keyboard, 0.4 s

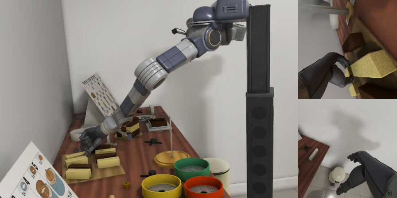R 216 169 1927, -13 99 -1, 7 2 100, 96, tips 15 -12 123, 21 106 124, 4 106 125, -13 107 122, -28 104 102. L -313 481 1289, -62 64 -46, 54 -8 -84, 29, tips 15 -24 125, 24 -68 126, 7 -69 125, -10 -40 66, -21 -39 60. Base. Camera 515, -1 20 98, 100 7 0

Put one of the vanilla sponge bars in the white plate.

L> f1 w1 x19 thumb 1 -7 -2 index -1 4 -1 middle -1 3 0 ring 0 0 -3 little 1 -1 -2
